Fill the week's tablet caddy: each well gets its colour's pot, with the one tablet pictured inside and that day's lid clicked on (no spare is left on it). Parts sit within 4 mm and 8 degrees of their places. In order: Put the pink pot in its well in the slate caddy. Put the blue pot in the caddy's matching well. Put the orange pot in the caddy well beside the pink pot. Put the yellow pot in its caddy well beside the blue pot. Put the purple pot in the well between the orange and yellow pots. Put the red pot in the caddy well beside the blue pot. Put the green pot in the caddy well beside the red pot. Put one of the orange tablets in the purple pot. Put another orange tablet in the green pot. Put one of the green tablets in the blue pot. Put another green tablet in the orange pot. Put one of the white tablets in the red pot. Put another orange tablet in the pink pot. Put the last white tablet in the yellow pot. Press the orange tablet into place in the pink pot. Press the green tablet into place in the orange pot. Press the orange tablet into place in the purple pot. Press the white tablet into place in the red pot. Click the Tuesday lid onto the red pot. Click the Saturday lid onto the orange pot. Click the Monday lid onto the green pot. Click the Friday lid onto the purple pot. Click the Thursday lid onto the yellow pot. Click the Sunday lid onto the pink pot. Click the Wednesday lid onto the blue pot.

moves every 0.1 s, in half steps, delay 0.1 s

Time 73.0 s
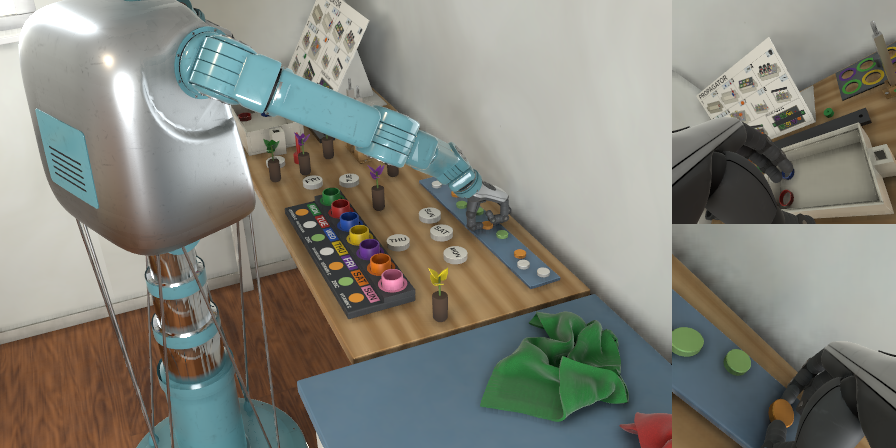C532 R568743634500600500595500532011t517527606i518563608m506544573e513654574 L416683759500600500433500426047t515484625i521422626m504422626e335654714

R491446489500496500500m500500497
R474424482500492500500m500500497e526448433
R453412480500490500500
R434414487499490502500
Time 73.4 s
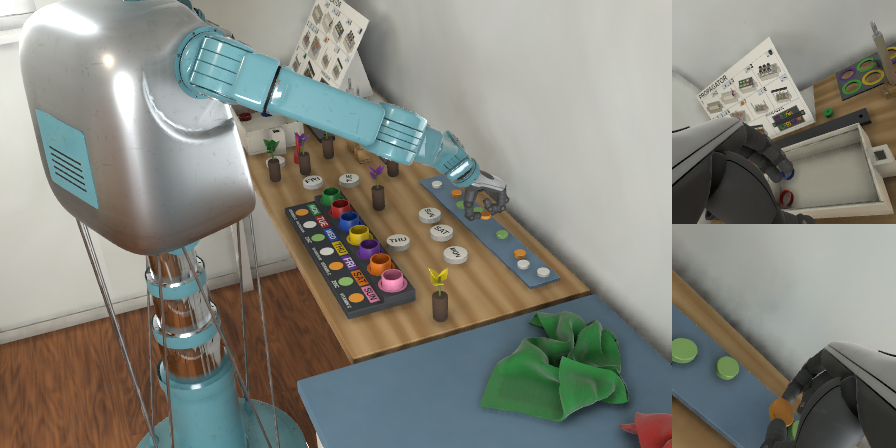C532 R564730631501600500593499535010t517528607i518563608m506544569e517644561 L416683759500600500433500426047t515484625i521422626m504422626e335654714

R419422498499490502500
R408436507499490502500
R402446516499490502500
R398458525501490503500
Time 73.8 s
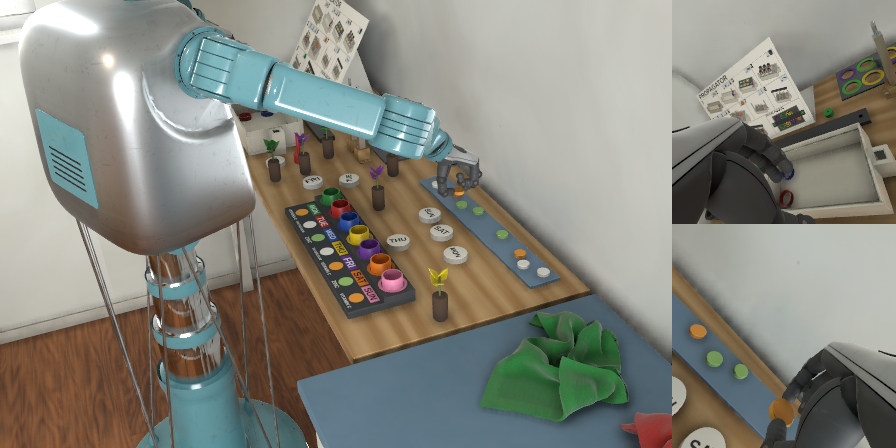C532 R546715631500600500591500542010t517528607i518563608m506544568e518639552 L416683759500600500433500426047t515484625i521422626m504422626e335654714

R395468530500488500500e503500514
R393480536500488500500e504508529
R395486540499490502500e502518543
R396496543499490502500e497528554
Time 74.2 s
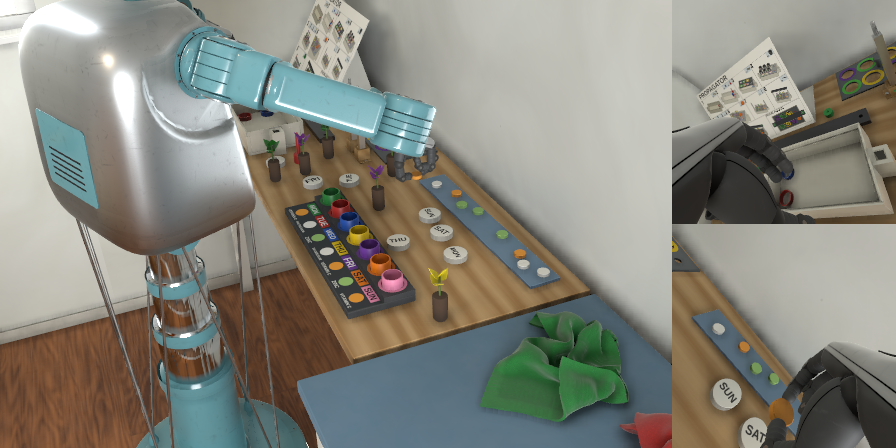C532 R524709638500600500587499549010t517528607i518563608m506544568e518641557 L416683759500600500433500426047t515484625i521422626m504422626e335655714

R396502546499488502500e493532563
R397512548499488502500e488538571
R404518553500490500500e480540579
R407528558500490500500e472544580
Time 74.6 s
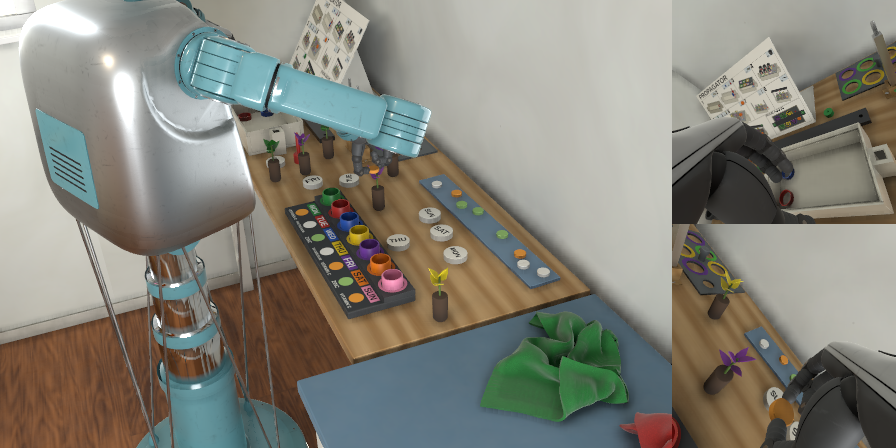C532 R502710648500600500583500556010t517528607i518563608m506544568e515649572 L416683759500600500433500426047t515484625i521422626m504422626e335654714

R415540561500490500500e465544580
R430556564502490501500e459542574
R446566562502490501500
R471564553500490500500
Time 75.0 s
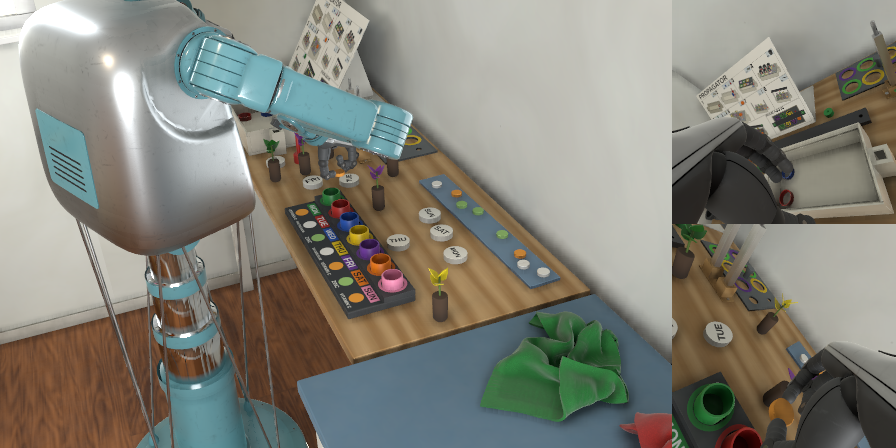C532 R485719661500600500578500562010t517528607i518563608m506544568e507658588 L416683759500600500433500426047t515484625i521422626m504422626e335654714

R490556539500492500500
R500534522
hold
hold
